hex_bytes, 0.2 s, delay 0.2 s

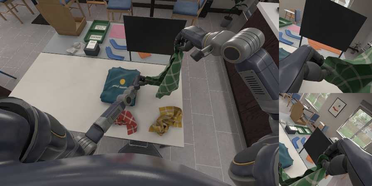R 170 358 413, -18 92 36, -41 -40 82, 0, tips 15 46 121, 21 57 125, 4 57 124, -13 53 122, -28 55 109. L 55 661 448, 81 47 34, 30 16 -94, 0, tips 16 -38 125, 21 -52 126, 4 -48 126, -12 -47 122, -28 -49 109. Base. Head 8 62. Camera 1681, 0 88 47, 100 0 0

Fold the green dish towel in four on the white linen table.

7AE7A184681C7E1886FFF80080080080080080080080080080080080080080080080E77F6B27D36F68B8FFF800800800800800800800800800800800800800800800800800800800800
